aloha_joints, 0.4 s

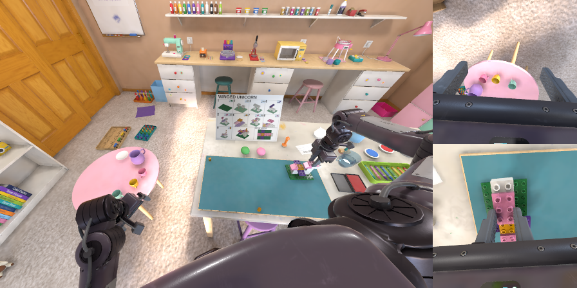R joints 48 87 -73 66 -67 8 4, 334 -657 111, 0 0 -100, -92 40 0, 25. L joints -16 7 -11 131 12 -98 37, 395 185 157, 27 -3 -96, -56 81 -18, 110. Torso joints 781. Base. Head -22 48. Camera 126 -32 731, 62 -25 -74, -38 -93 0
[-0.280, 0.116, -0.187, 2.288, 0.205, -1.715, 0.641, 1.00, 0.844, 1.517, -1.267, 1.146, -1.164, 0.138, 0.064, 0.22, 0.781, 0.000, 0.000, 0.000, -0.386, 0.838]

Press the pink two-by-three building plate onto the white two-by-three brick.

[-0.282, 0.114, -0.184, 2.289, 0.205, -1.714, 0.638, 1.00, 0.843, 1.513, -1.268, 1.143, -1.164, 0.138, 0.064, 0.36, 0.782, 0.000, 0.000, 0.000, -0.388, 0.839]
